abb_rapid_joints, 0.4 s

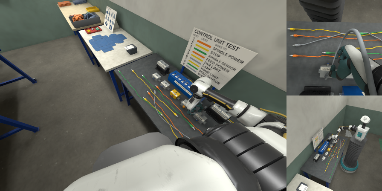R joints -18 66 111 74 -97 -54, 206 -470 113, -44 -47 -76, 4 84 -54, 14, tips 17 26 106, 18 66 108, 6 44 74, -10 40 66, -21 39 60. Torso joints 438. Base. Head -18 55. Camera 59 -29 730, 54 -18 -82, -32 -95 0
MoveAbsJ [-18.5,65.5,111.1,74.3,-96.8,-53.7], vmax, fine, tool0;
g_MoveTo 13.6;
Set_thumb [17.1,26.4,106.4];
Set_index [17.6,66.5,107.6];
Set_middle [6.5,43.6,74.3];
Set_ring [-9.8,40.4,65.7];
Set_little [-21.4,39.1,59.7];
Set_torso [438.2];
Set_base [0.0,0.0,0.0];
Set_head [-18.5,55.0];

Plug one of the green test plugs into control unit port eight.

MoveAbsJ [-18.5,64.2,107.9,82.6,-99.1,-69.8], vmax, fine, tool0;
g_MoveTo 13.2;
Set_thumb [17.1,27.2,106.5];
Set_index [17.6,66.6,107.6];
Set_middle [6.5,43.7,73.8];
Set_ring [-9.9,40.4,65.0];
Set_little [-21.2,39.1,59.8];
Set_base [0.1,0.0,0.0];
Set_head [-18.6,55.0];
